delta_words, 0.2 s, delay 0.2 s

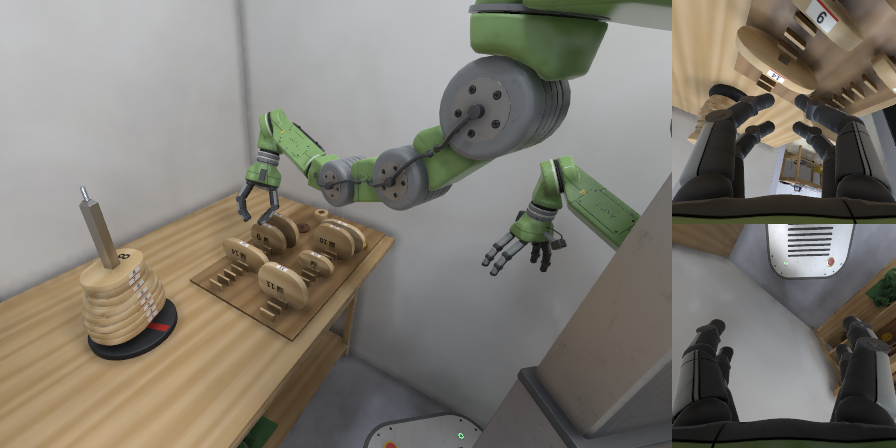R 510 490 641, 0 100 0, -98 0 -19, 126, tips 18 -74 147, 18 74 147, -18 74 147, -18 -74 147. L -188 459 739, -18 89 -43, 98 20 0, 22, tips 18 19 146, 18 -19 146, -18 -19 146, -18 19 146. Base. Camera 637, 4 53 85, 100 -8 0

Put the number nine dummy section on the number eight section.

R right 0 L right 24 down 15 away 32 tipaway 21 ccw 27 tipleft 3 open 1t500500500i500500500m500500500r500500500 B500500500
